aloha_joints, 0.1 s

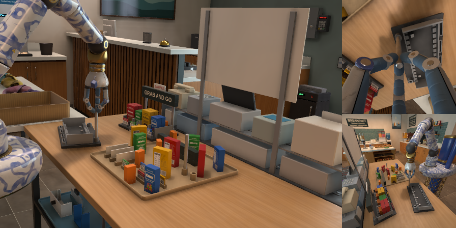R joints -6 30 24 98 -13 56 -85, 489 192 145, -2 1 -100, -49 87 2, 5, tips 0 -10 145, 10 5 146, -9 5 146. Torso joints 537. Base. Camera -60 -1055 491, 57 78 -25, 81 -58 5
[-0.097, 0.526, 0.417, 1.707, -0.227, 0.974, -1.491, 0.04, 0.000, -0.010, 0.145, 0.010, 0.005, 0.146, -0.009, 0.005, 0.146, 0.537, 0.000, 0.000, 0.000]

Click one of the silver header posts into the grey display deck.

[-0.096, 0.522, 0.419, 1.705, -0.225, 0.980, -1.492, 0.17, 0.000, 0.013, 0.130, -0.021, -0.013, 0.120, 0.021, -0.011, 0.121, 0.537, 0.000, 0.000, 0.000]
